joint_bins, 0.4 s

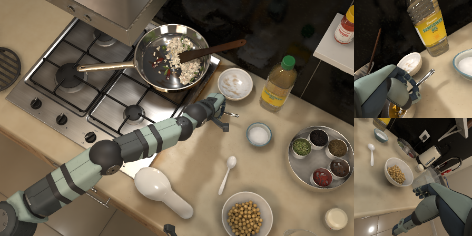R joints 134 -5 57 82 57 -11 -2, 561 34 129, 0 0 -100, 100 0 0, 81, tips 13 -10 103, 18 89 104, 3 90 105, -11 90 102. L joints 110 19 3 41 23 -23 25, 716 466 41, 27 -10 -96, -52 -85 -6, 0, tips 14 -31 91, 16 -44 92, 5 -38 53, -9 -36 47. Torso joints 691. Camera 464 -82 1388, 7 38 -92, 98 -22 -2

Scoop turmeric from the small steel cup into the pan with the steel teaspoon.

128 128 128 128 128 128 128 255 128 128 128 128 128 128 128 128 128 128 128 128 123 121 114 115 116 102 102 0 128 128 128 128 128 128 128 128 128 128 128 128 128
